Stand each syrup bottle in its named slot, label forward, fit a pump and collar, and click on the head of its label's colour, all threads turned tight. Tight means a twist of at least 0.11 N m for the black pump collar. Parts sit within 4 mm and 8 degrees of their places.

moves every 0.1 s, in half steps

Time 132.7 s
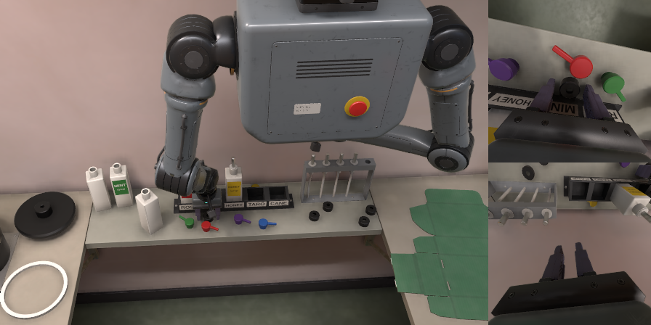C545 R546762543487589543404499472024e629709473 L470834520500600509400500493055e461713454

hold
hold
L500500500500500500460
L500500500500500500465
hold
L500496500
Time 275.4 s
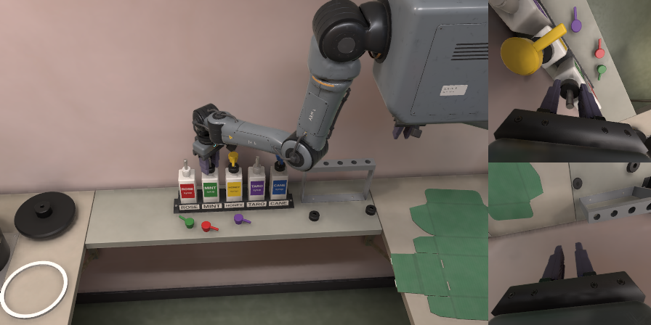C545 R626763547498596526400499493024e704708483 L473790535500600500428500431035e539714478

L498502501498606501500e461494483
L497502499500606500500
L499502498501606502500
L500502500501606502500
L498502501501606502500
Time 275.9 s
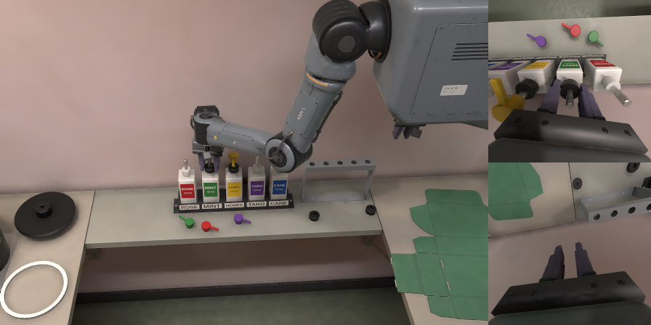C545 R626763547498596526400499493024e704708483 L472791535500600500403500525035e528712474

L498502501501606502500
L500502500501608502500
L500500500500606500500
L500500500500606500500
L501500502500606500500e444472488
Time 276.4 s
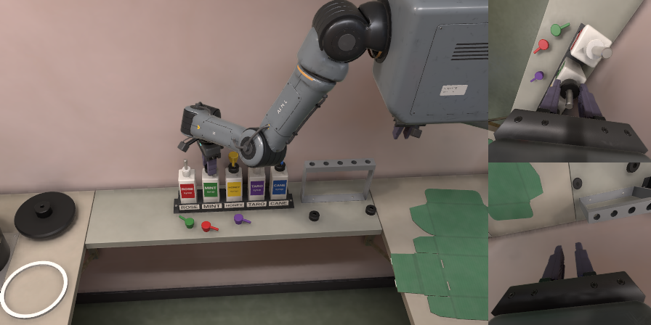C545 R626763547497596526400499493024e704708483 L472791535499600500471500596035e512705470

L500500500500606500500
L500500500500604500500
L500500500500606500500e453468496
L500500500499606498500
L500502500500590500512
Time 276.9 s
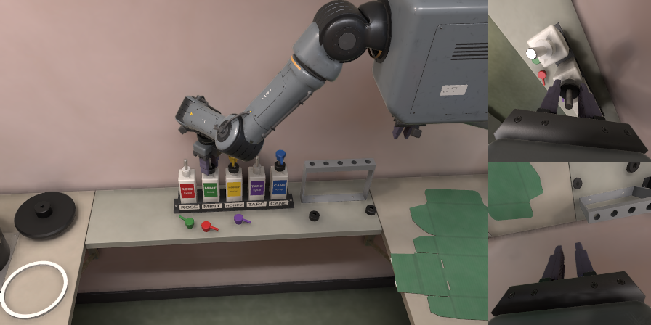C545 R626763547498596526400499493024e704708483 L472791535500600500565500576035e498697468

L500500500500514500500
L501500497500434500500e531524499
L503500501500398500500
L501502502500390500500
L498500501500390500500e554534506
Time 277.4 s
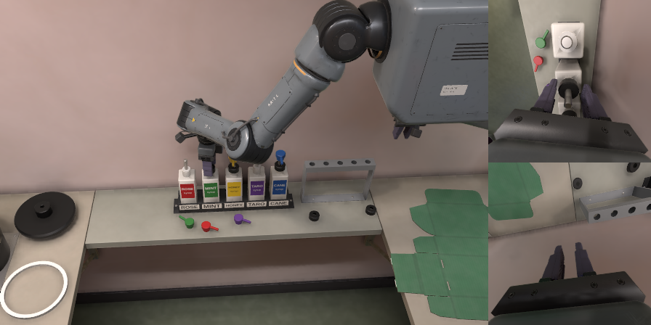C545 R626763547498596526400499493024e704708483 L472791535500600500503500600047e504701469

L499500498500390500500
L502500499500392500500
L499500503501392502500e561530515
L498500501499392503500
L502500499500392500500
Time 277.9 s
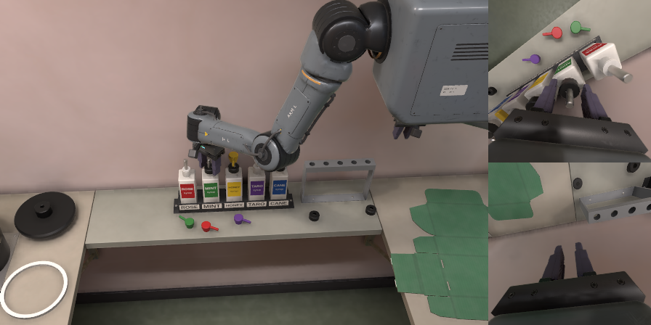C545 R627763547498596526400499493024e704708483 L472791535500600500415500553047e520709472

L500500500500392500500
L500500500500392500500
L501500502501392502500
L500500500499392503500
L500500500500394500500
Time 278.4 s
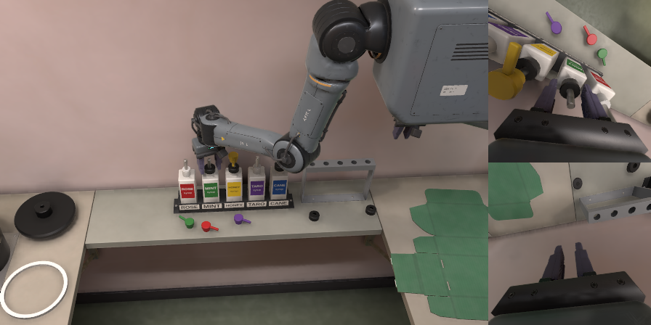C545 R626763547498596526400499493024e704708483 L473791535500600500412500453047e534713476

L498500501500394500500
L498500501500392500500
L500500500499392503500
L500500500499392503500
L500500500500392500460
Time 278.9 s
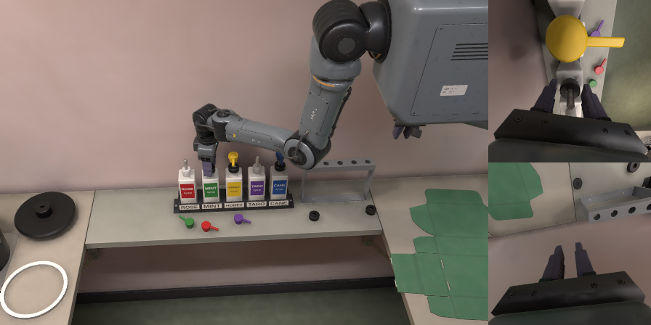C545 R626763547498596526400499493024e704708483 L472791535500600500495500400047e541714480

L500500500500392500460
L500500500501408502460
L500500500501484502500
L500500500498566501464
L497500499498604501500
